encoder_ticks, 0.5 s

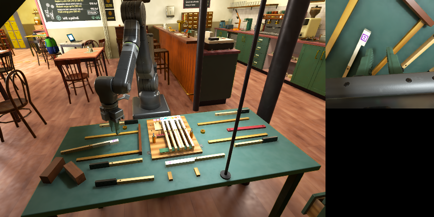R joints 18 31 95 0 54 29, 457 -198 853, 0 0 -100, 74 67 0, 24. Torso joints 355. Base. Camera 1131 -67 1323, -86 13 -49, 16 99 -3
2254,2398,3134,2050,2659,2381,24,355,0,0,2048

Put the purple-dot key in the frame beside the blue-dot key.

2430,2485,2998,2047,2709,2527,24,355,0,0,2048
